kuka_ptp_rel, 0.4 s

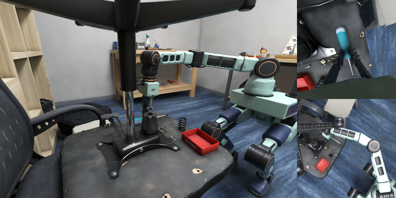R joints 49 83 88 67 96 -87 18, 654 -171 570, 7 -1 -100, 1 -100 1, 21. Torso joints 24. Base. Camera 942 390 886, -45 -83 -33, -88 47 0

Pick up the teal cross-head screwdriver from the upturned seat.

PTP_REL {A1 10.76, A2 -0.97, A3 3.39, A4 17.79, A5 -4.91, A6 10.01, A7 7.05}
GRIP(0.0)
